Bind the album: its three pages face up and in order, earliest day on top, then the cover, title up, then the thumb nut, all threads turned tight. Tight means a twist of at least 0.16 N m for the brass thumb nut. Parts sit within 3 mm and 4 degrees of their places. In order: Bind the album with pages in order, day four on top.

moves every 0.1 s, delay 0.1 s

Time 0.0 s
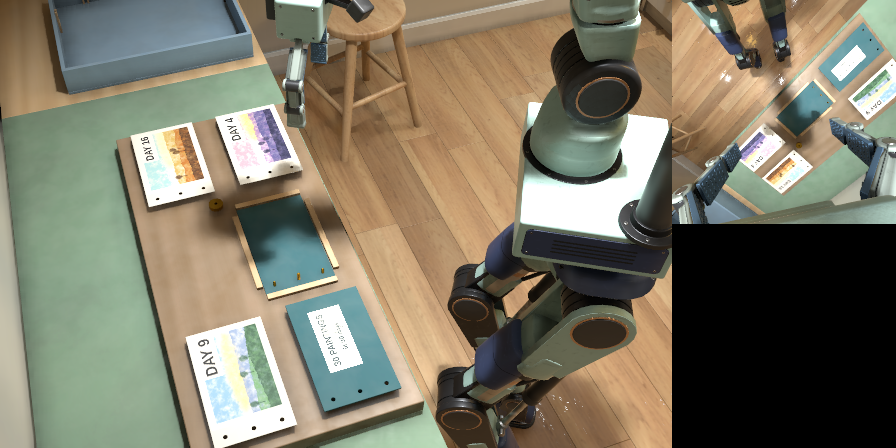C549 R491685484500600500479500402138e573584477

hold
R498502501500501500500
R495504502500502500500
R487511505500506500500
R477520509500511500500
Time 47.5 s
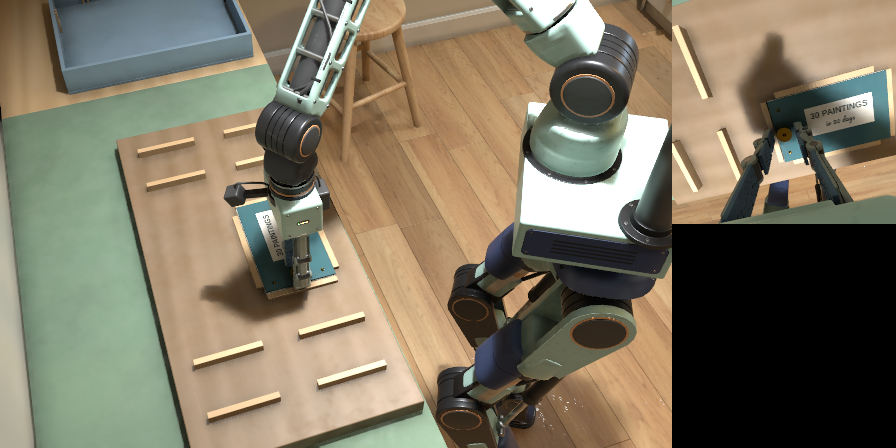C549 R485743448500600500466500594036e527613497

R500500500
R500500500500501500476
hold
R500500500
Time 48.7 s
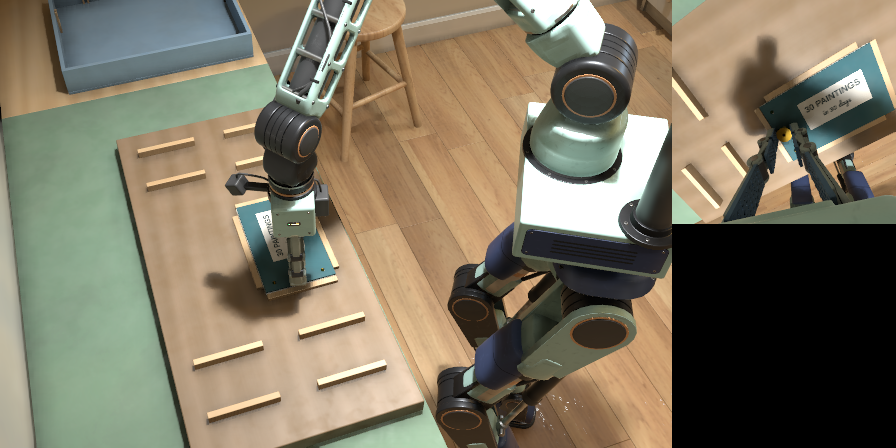C549 R485743449500600500514500599023e528610493

R500500500500554500500
R500500500500555500500
R500500499501554500500
R500500499501555500500
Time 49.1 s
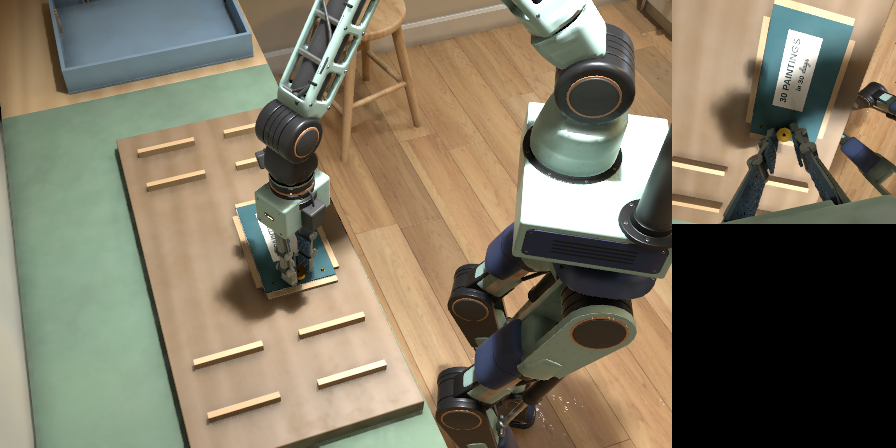C549 R485743449500600500582500557023e530606484

R500500500501555500500
R500501500500554499500
R500501500500555499500
R500501500501555499500
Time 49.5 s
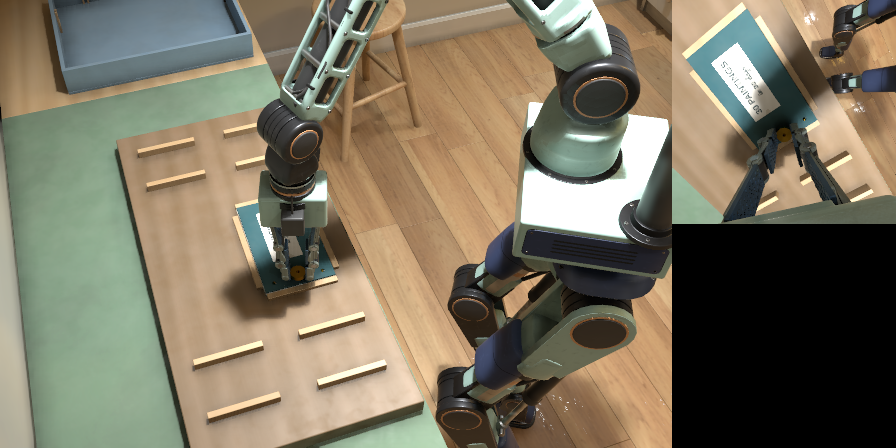C549 R485743449500600499598500479023e533604476

R500501500501555499500
R500501500501554499500
R500501500500555500500
R500501500500555500500
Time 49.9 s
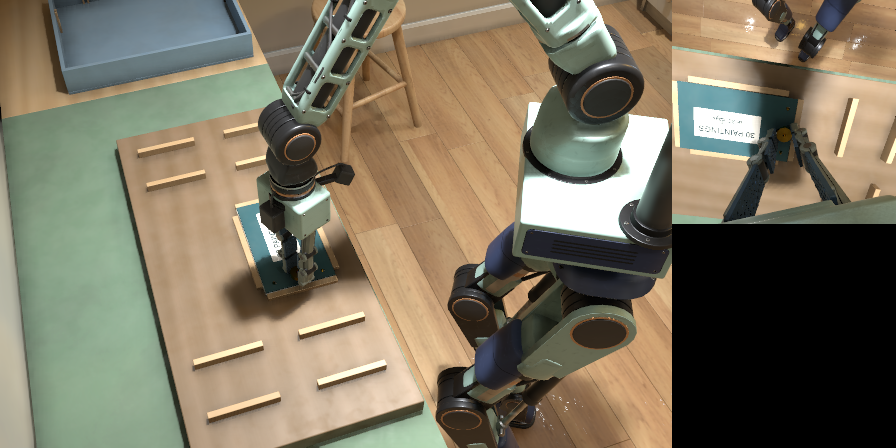C549 R486743448500600500551500414023e535603468

R499501500500555500500
R499501501501555499500
R499501501501555499500
R499501501501555500500
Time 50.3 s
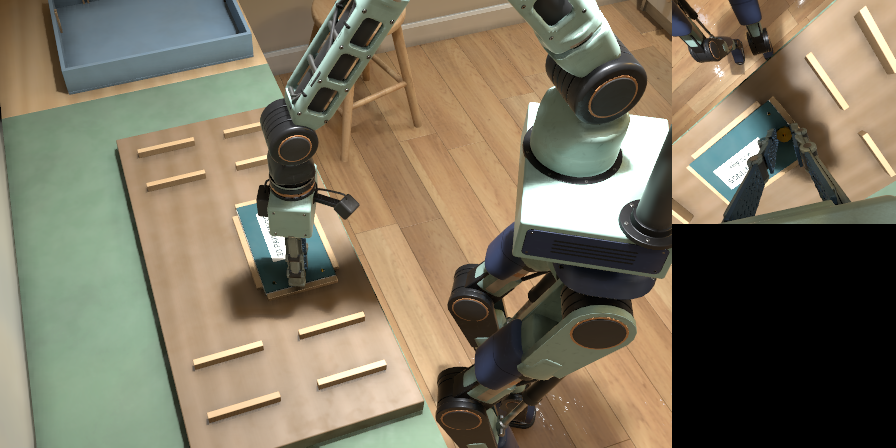C549 R485743448501600500470500405023e537603460

R500501501501554501500
R500501501501555500500
R500501501501555500500
R500501501501554500500
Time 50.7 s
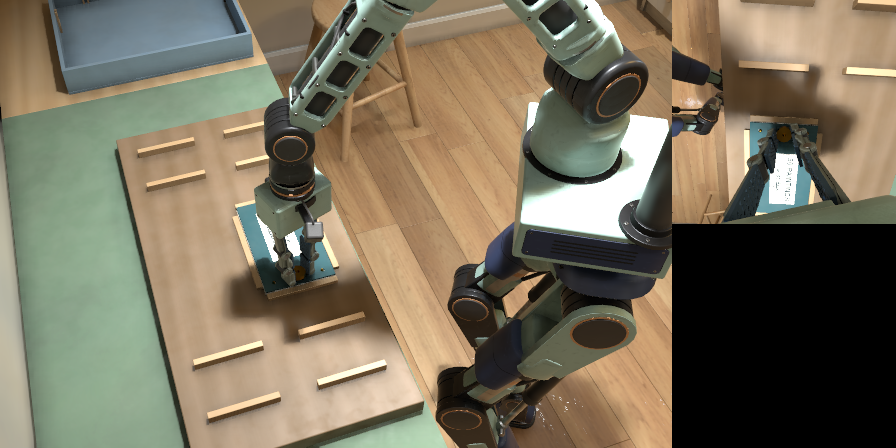C549 R485743448500600499410500457023e539603452

R500501501501555499500
R500501501501554499500
R500501501501555499500
R500501501501555500500
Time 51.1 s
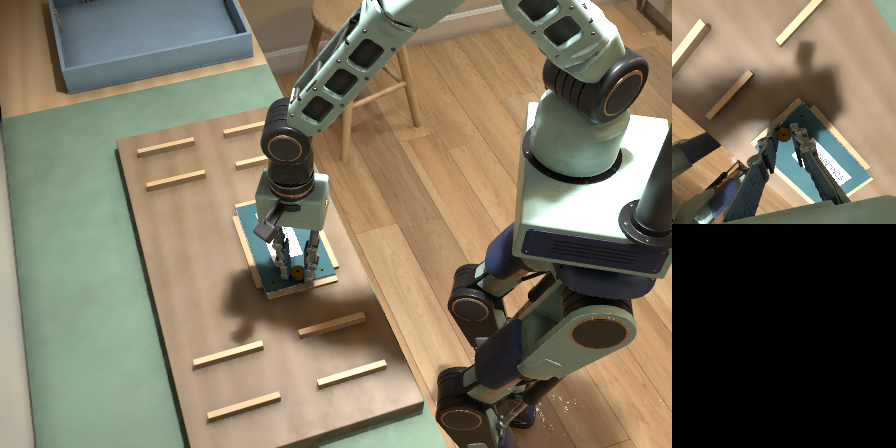C549 R485743448500600499407500538023e541605444

R501501501501554500500
R501501501501555500500
R501501500501556499500
R500501500501550499500
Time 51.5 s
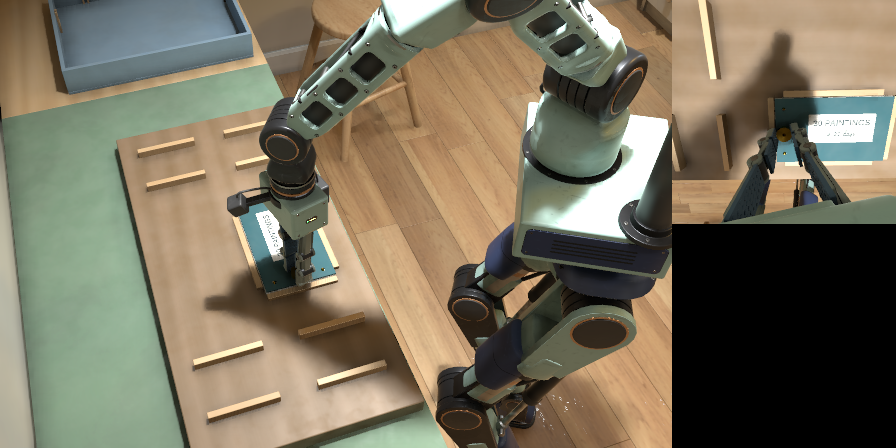C549 R485743449500600499465500594023e543608436

R500501500501541500500
R500501500501528500500
hold
R500501500500502500500
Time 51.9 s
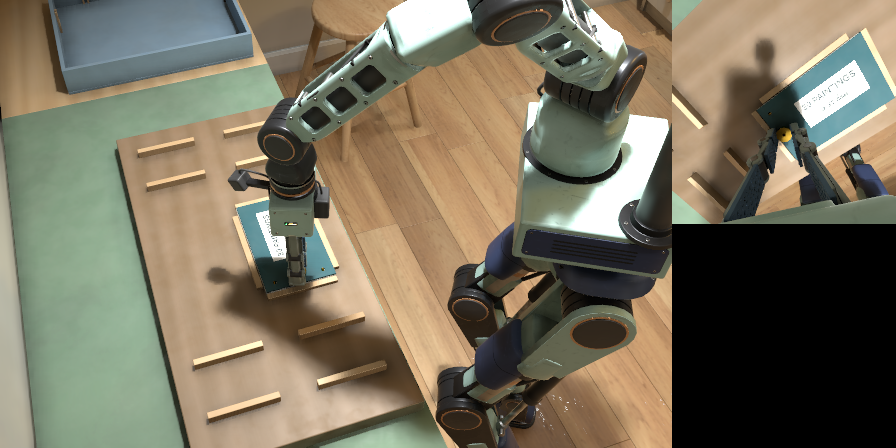C549 R485743449500600500507500600023e545610431

R500501500500500500500
hold
R500501500500500500512
hold
hold
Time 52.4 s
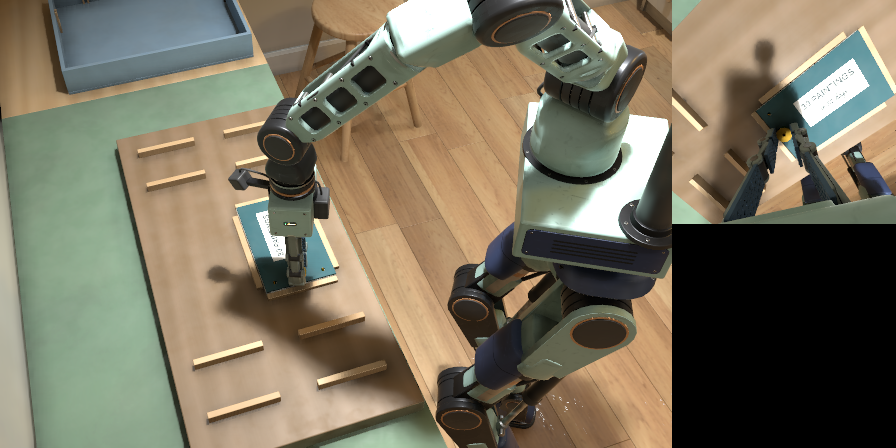C549 R485743449500600500507500600029e545610431

hold
R500500499500492500500
R500500499500479500500
R500500500500465500500
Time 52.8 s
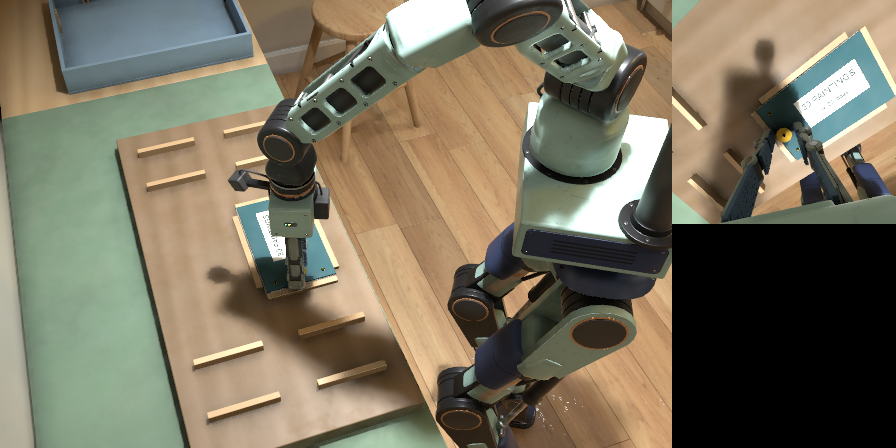C549 R485743448500600500499500600035e544610433

R500500500500453500500
R500500500500447500500
R500500500499446500500
R500499500499445500500
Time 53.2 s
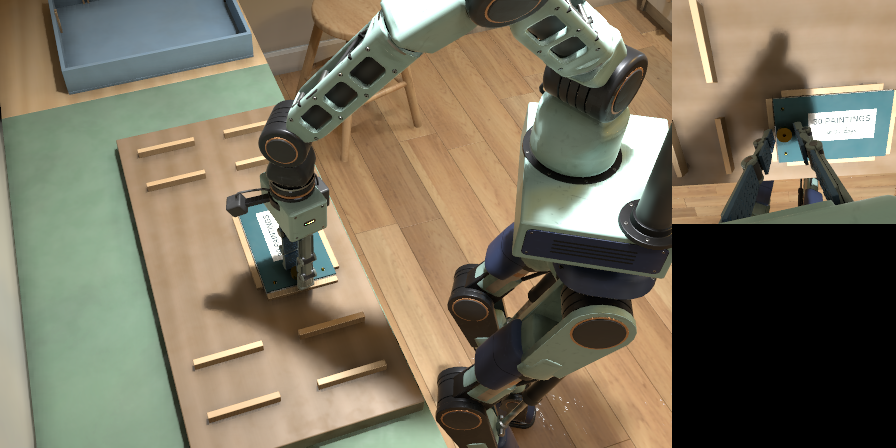C549 R485743448500600500434500575035e542607440

R500499501500445500500
R500500500500445500500
R500500500499445500500
R500500500499445500500
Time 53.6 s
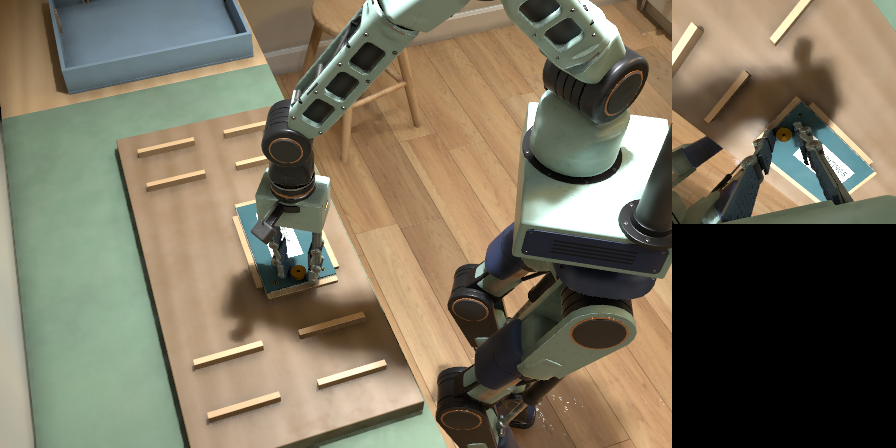C549 R485743448500600501400500502035e540604448

R500500500499445500500
R500500500500445500500
R499499500500445500500
R500500500499445500500
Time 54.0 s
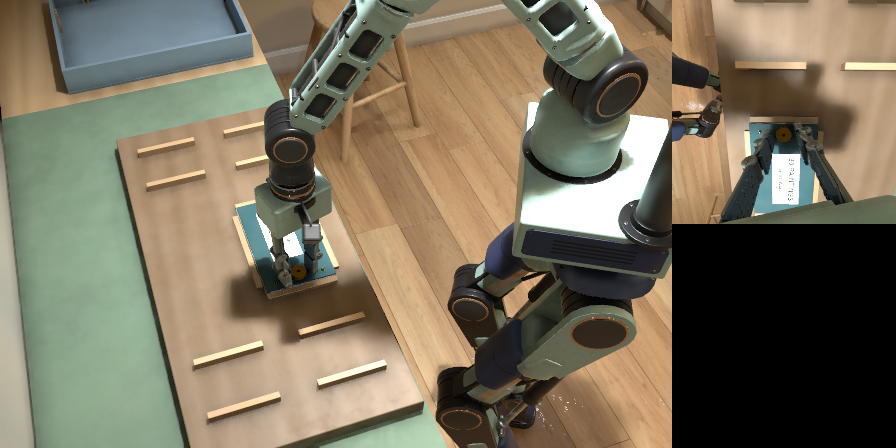C549 R485743449500600500430500428035e538603456

R500500500499445500500
R500500500500446500500
R500500500500446500500
R500500500500446500500
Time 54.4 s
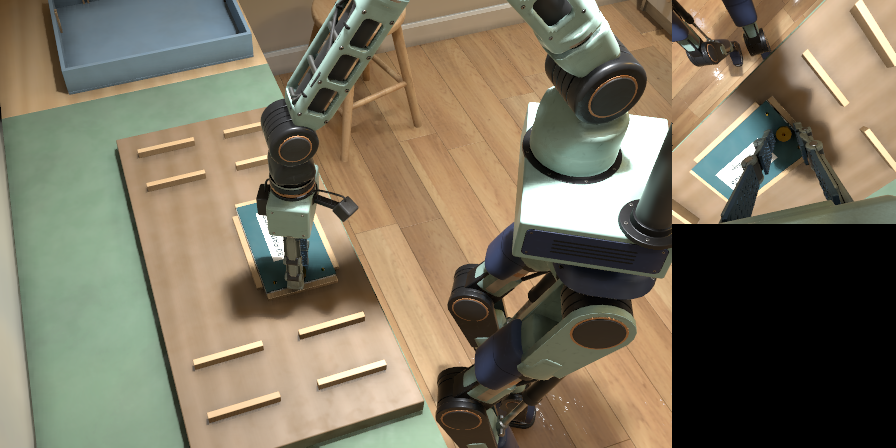C549 R485743448500600500507500400035e536603464

R500500500499446500500
R500500500499446500500
R500500500500445500500
R500500500500445500500
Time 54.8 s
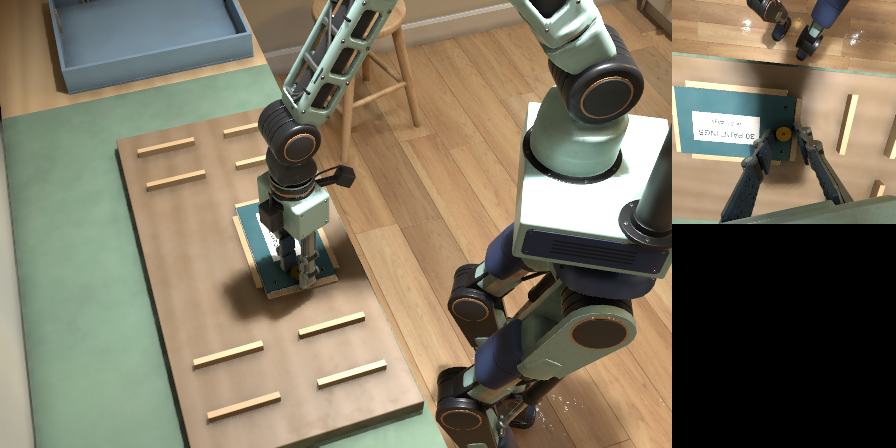C549 R485743449500600500578500437035e533604472

R500500500500446500500
R500500500500446500500
R500500500500445500500
R500500500499445500500
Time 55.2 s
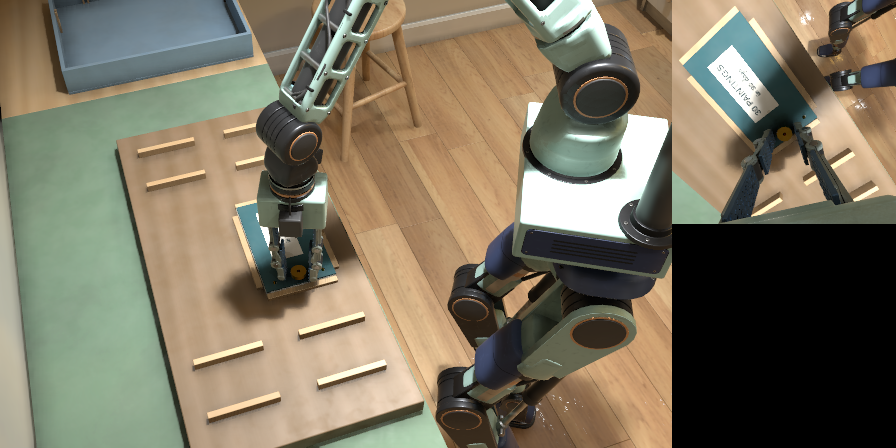C549 R485743448500600500599500514035e531605480

R500500500499445500500e496505517
R500500500500445500500
R500500499500446500500
R500500500499445500500
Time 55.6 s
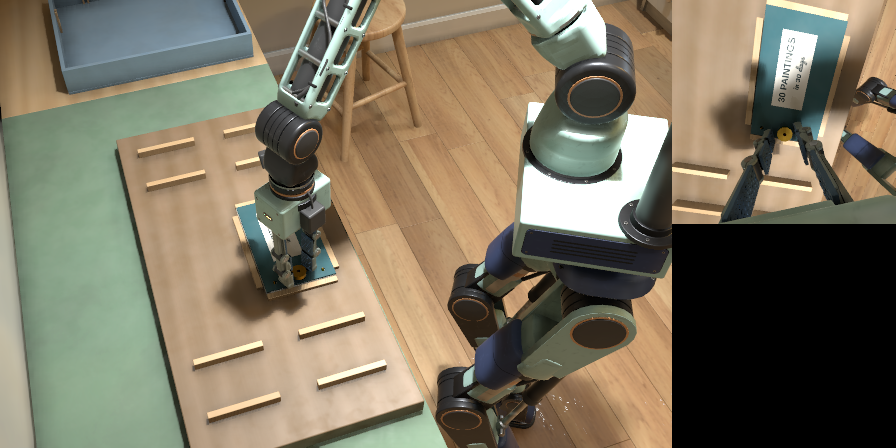C549 R485743448500600500556500583035e529608488

R500500501499445500500
R500500500500451501500
R499500499500458501500
R500500500500473500500
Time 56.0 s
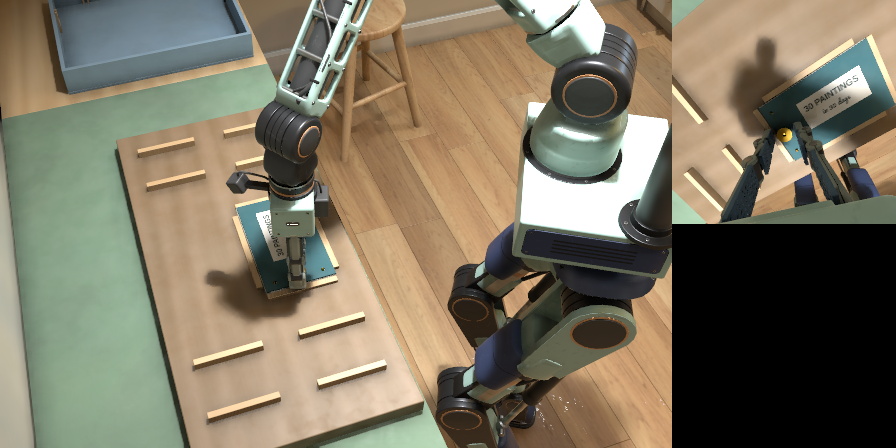C549 R485743448500600500482500598035e527612496

R500500500500488500500
hold
hold
R500500500500501500476
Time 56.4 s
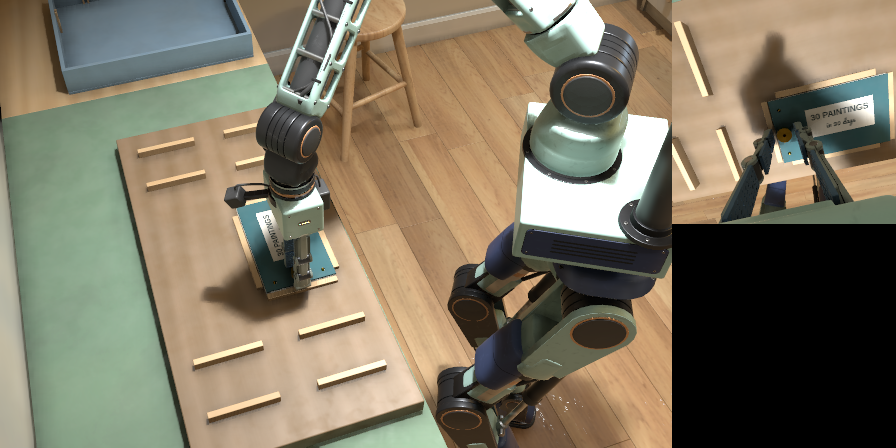C549 R485743448500600500465500594035e527613497

hold
hold
hold
hold
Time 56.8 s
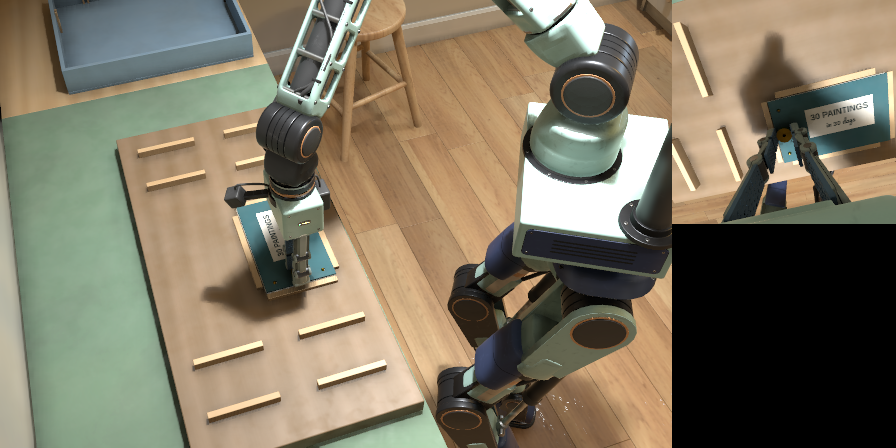C549 R485743448500600500466500594024e527613497

hold
R500500500500507500500
R500500500500520500500
R500500500500535499500
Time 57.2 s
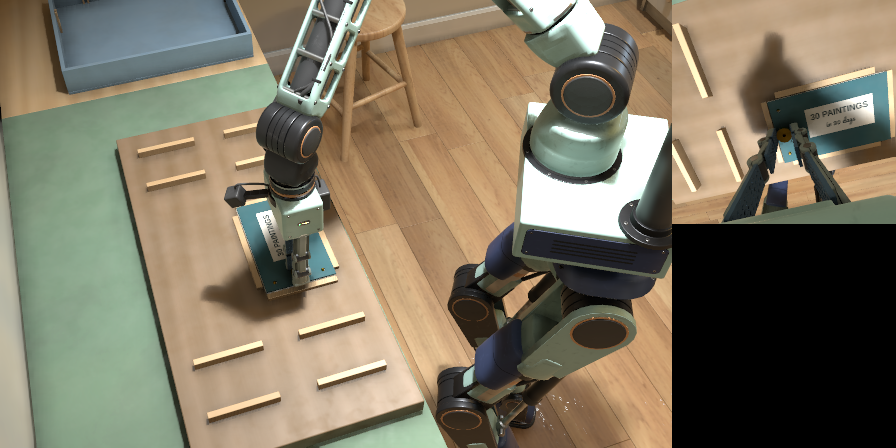C549 R485743448500600500473500596023e527612495

R500501500500547499500
R501501500500553500500
R501501499500554500500
R501501499500555500500
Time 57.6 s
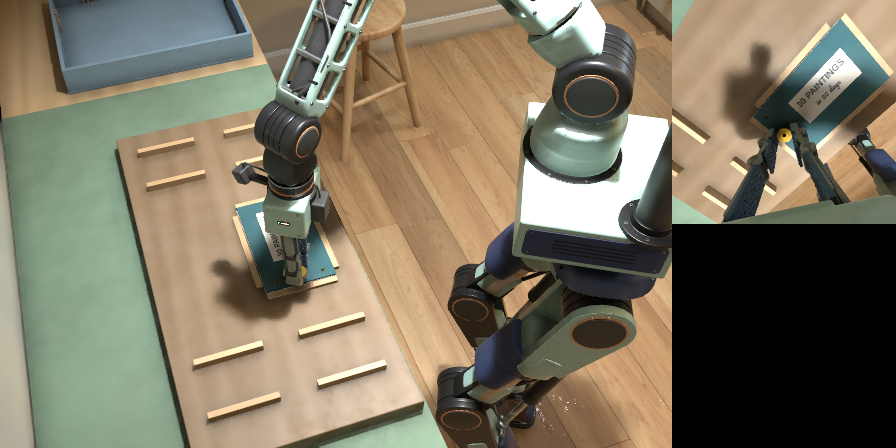C549 R485743449500600500543500590023e529608488

R500501499500555500500
R500501499501554500500
R500501499501555500500
R500501499500555499500
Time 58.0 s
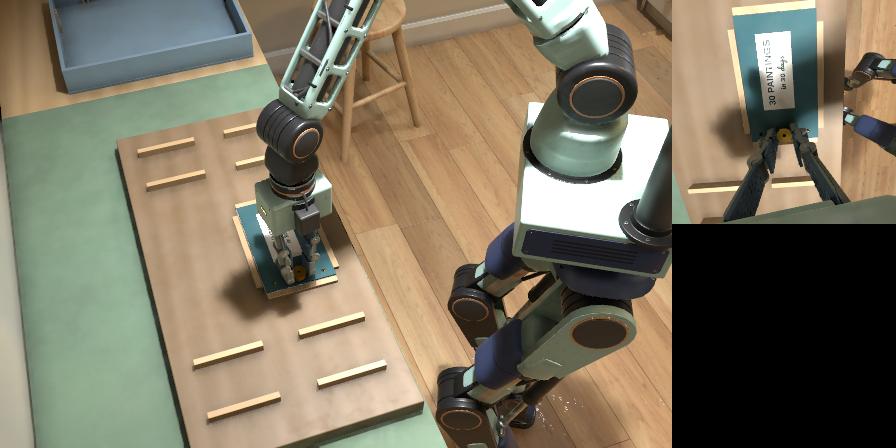C549 R486743449500600500595500530023e532605479

R499501499500555499500
R499501499500555500500
R499501499501555500500
R499501499501555500500
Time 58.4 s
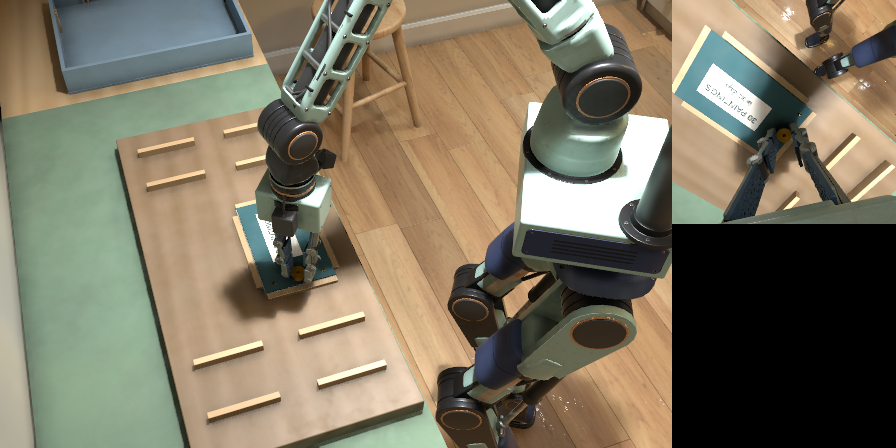C549 R486743449500600500586500450023e534603471

R499501500500555500500
R499501500500556500500
R499501500500554500500
R498501501501555500500
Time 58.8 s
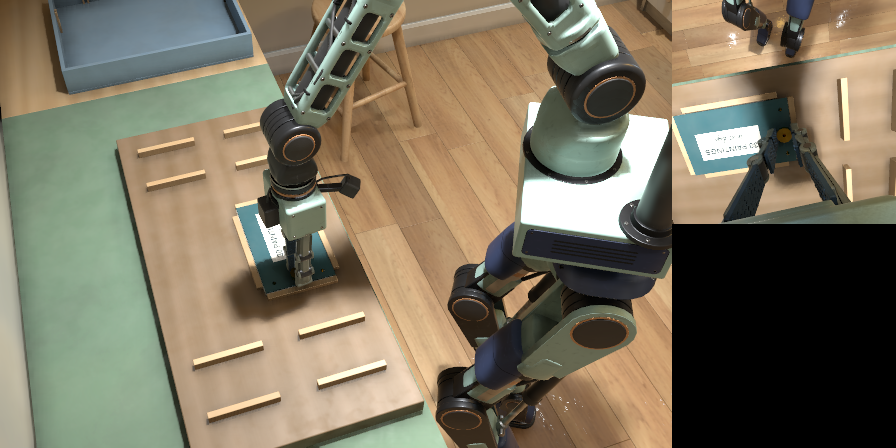C549 R486743448500600500521500402023e536603463

R498501501501554500500
R498502501501555500500
R498502502501555500500
R499502502501554500500
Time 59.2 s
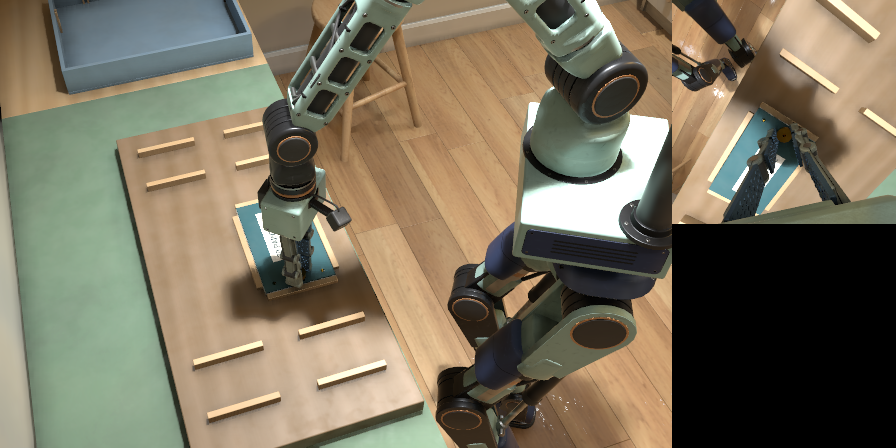C549 R486743448500600499442500418023e538603456

R499502502501554500500
R499502502501555499500
R500502502501555499500
R500502502501555499500
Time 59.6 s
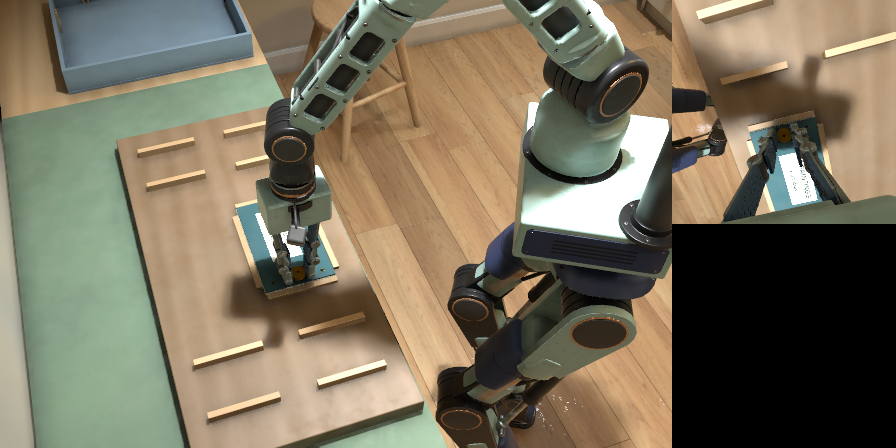C549 R485743448500600499401500487023e540604448

R500502502501555499500
R501502502501555499500
R501502502501555499500
R501502502501554499500
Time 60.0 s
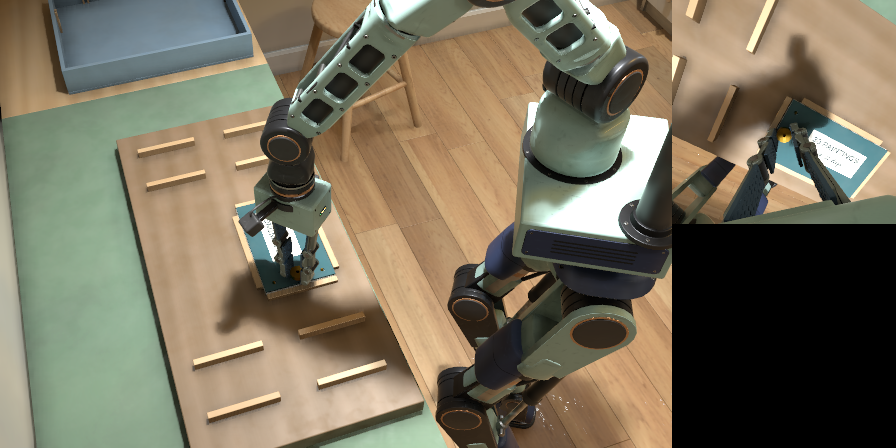C549 R485743448499600499423500564023e542606440

R502502501501555499500
R502502501501550499500
R502502501501542499500
R502502501500528499500
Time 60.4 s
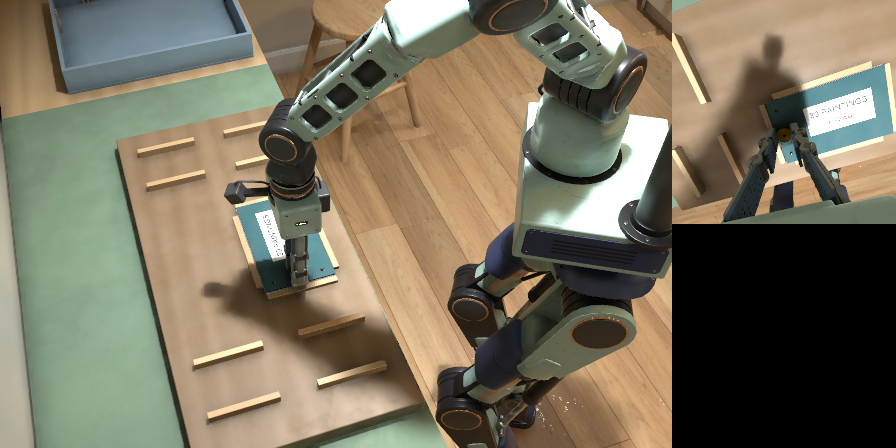C549 R485743448499600500489500599023e545610432

R502502500500512499500
hold
hold
R502502500500499499513
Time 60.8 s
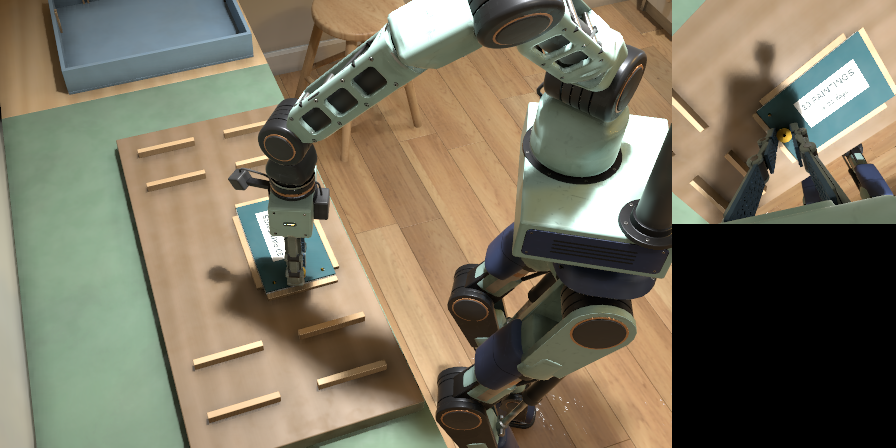C549 R485743448499600500508500600023e545610431

hold
hold
hold
R500500500500498500500
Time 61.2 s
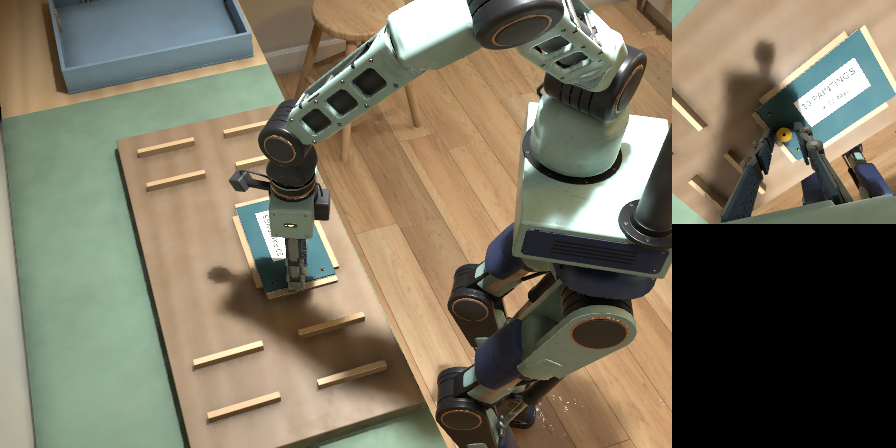C549 R485743448500600500507500600036e545611431

R500500500500487500500
R500500500500473500500
R500500500500459500500
R500500500500450500500
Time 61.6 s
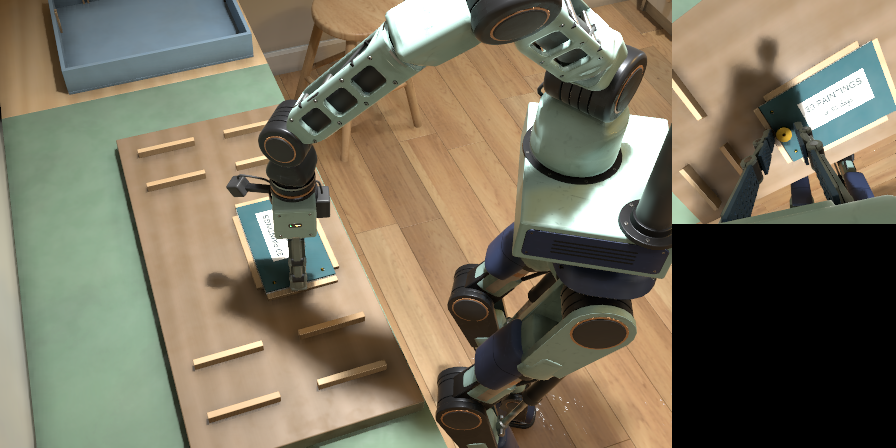C549 R485743448500600500479500598036e544609435

R500499500500447500500
R500499500500446500500
R500500500500447500500
R500500500499446500500
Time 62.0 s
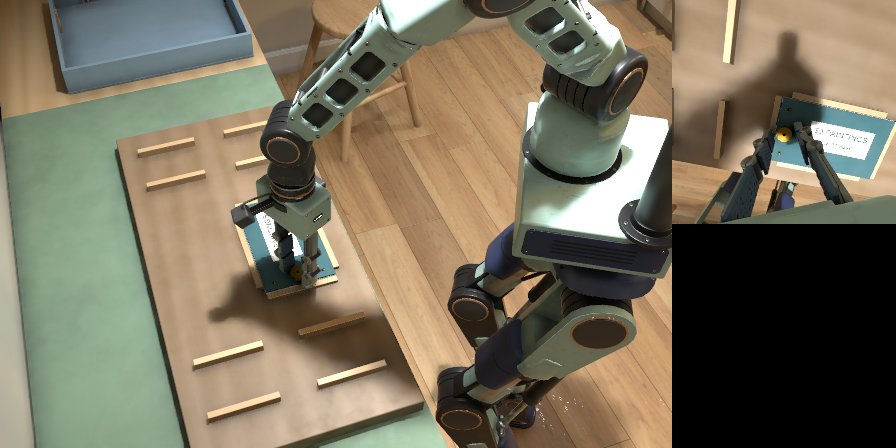C549 R485743448500600500415500553036e541606443

R500500500499447500500
R500500500500446500500
R500500500500446500500
R500500500500447500500
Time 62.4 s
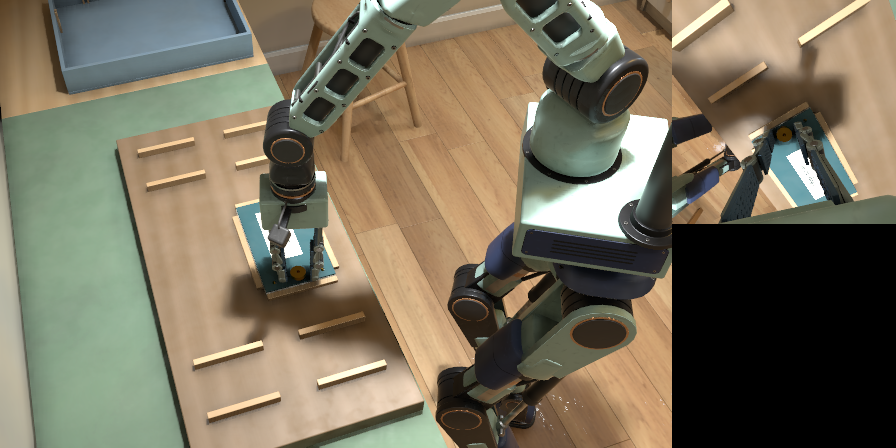C549 R485743448500600500403500475036e539604451

R500500500500447500500
R500500500499446500500
R500500500499447499500
R500499500500446500500
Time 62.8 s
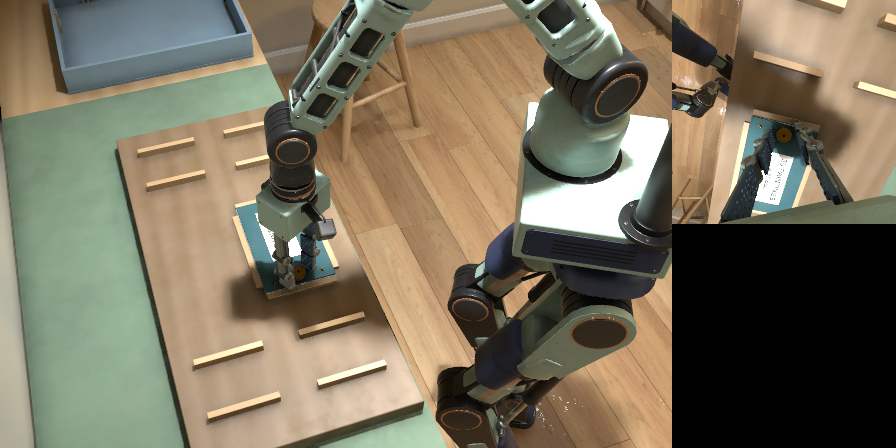C549 R485743448500600500451500413036e537603459

R500500500500447500500
R500500500500446500500
R499500500499446500500
R500500500499447500500
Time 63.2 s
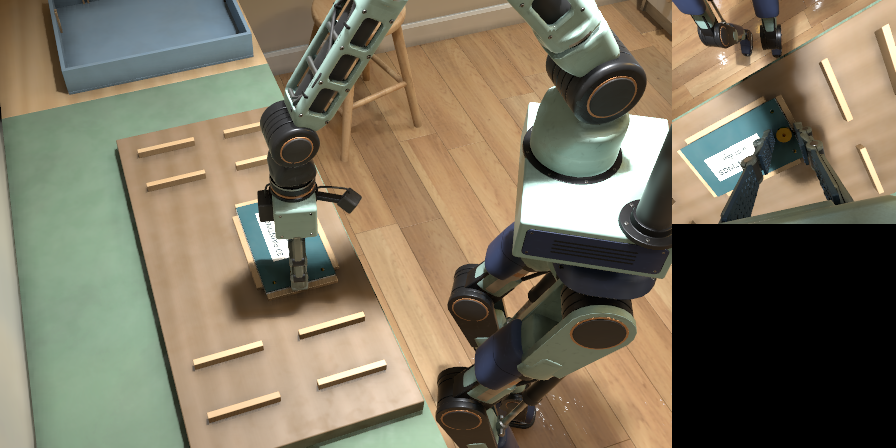C549 R485743448500600500529500404036e535603466

R500500500500446500500
R500500500500446500500
R500500500500447500500
R500500500500447500500
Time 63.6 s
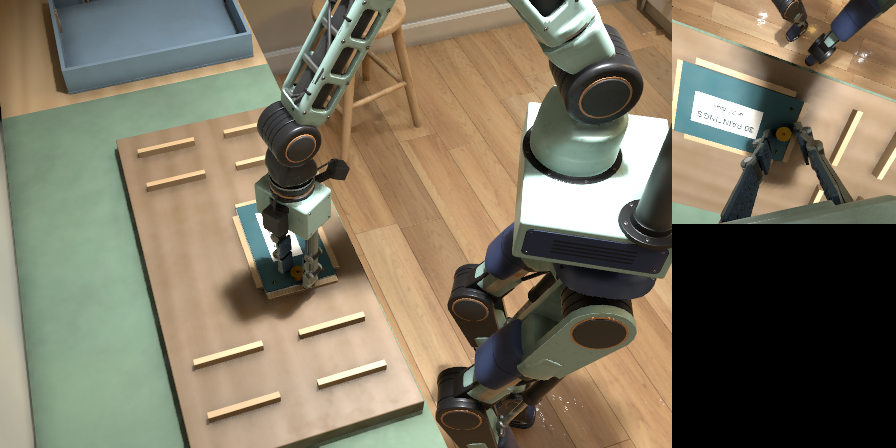C549 R485743448500600500589500455036e533604474

R500500500500446500500
R500500500499446500500
R500500500499447500500
R500500500500447500500
